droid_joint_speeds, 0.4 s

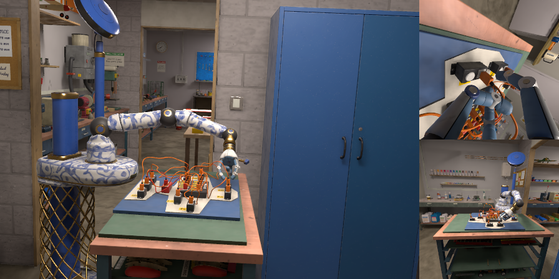R joints -31 74 -37 41 -12 69 107, 728 36 94, 23 -68 -69, 1 -71 70, 33, tips 0 28 102, 20 11 147, -20 12 147. Torso joints 573. Base. Camera 1273 -1705 555, -34 93 -15, 93 35 4

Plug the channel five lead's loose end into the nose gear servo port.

[0.00, -0.03, 0.00, 0.03, 0.00, -0.01, -0.02, 0.77, 0.000, 0.000, 0.000, 0.000, 0.000, 0.000, 0.000, 0.000, 0.000, 0.000, 0.000, 0.000, 0.000]
